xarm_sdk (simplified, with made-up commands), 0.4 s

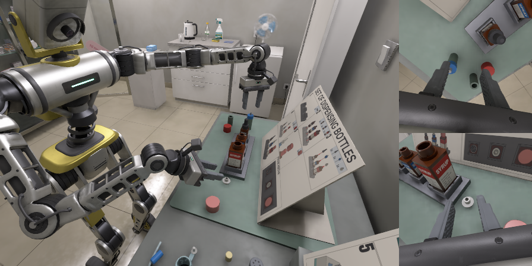R 535 70 76, 56 63 -53, 75 -66 0, 36. L 534 420 153, 0 0 -100, -73 -69 0, 50. Camera 700 -344 525, -39 73 -56, 88 47 0
right.set_servo_cartesian([534.5, 70.3, 75.8, 179.6, -58.0, 48.9])
right.set_gripper_position(281)
left.set_servo_cartesian([534.4, 420.0, 153.2, 179.9, 0.0, -46.6])
left.set_gripper_position(384)

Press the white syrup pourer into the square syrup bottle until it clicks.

right.set_servo_cartesian([535.8, 74.6, 70.8, 179.7, -58.1, 48.3])
left.set_servo_cartesian([532.4, 444.7, 141.6, 179.9, 0.0, -4.3])
